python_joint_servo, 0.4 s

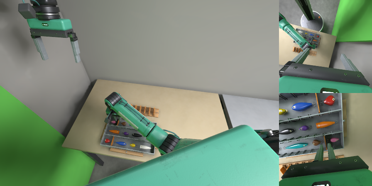R joints 22 -3 -32 80 9 -100 61, 549 -20 893, 0 1 -100, 47 88 1, 15. L joints 132 15 -131 83 140 -89 22, 583 117 1380, -24 13 -96, 41 91 2, 110. Torso joints 862. Base. Head -19 50. Camera 129 -24 1648, 60 -21 -77, -32 -95 0
right.servo_j([0.380, -0.055, -0.557, 1.395, 0.162, -1.741, 1.061])
right.gripper.move(0.015)
left.servo_j([2.301, 0.259, -2.287, 1.452, 2.443, -1.553, 0.379])
left.gripper.move(0.110)
torso.move(0.862)
base.move(0.000, 0.000, 0.000)
head.move(-0.330, 0.880)

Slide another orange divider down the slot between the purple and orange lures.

right.servo_j([0.482, -0.017, -0.494, 1.275, 0.211, -1.714, 0.974])
right.gripper.move(0.018)
